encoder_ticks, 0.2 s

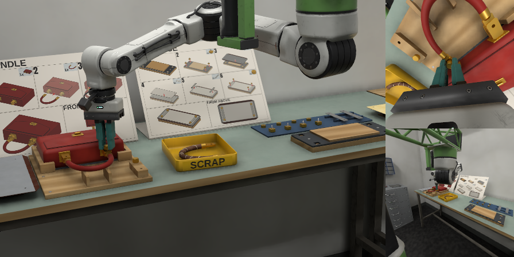R joints -6 99 -102 99 98 -77 148, 715 412 59, -1 0 -100, 70 71 0, 14. Torso joints 294. Base. Camera -758 1048 563, 82 -50 -28, -53 -85 -4
1977,3179,886,3174,3163,1177,3730,14,294,0,0,2048

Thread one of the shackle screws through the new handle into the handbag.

1976,3183,882,3171,3166,1181,3921,29,293,0,0,2048
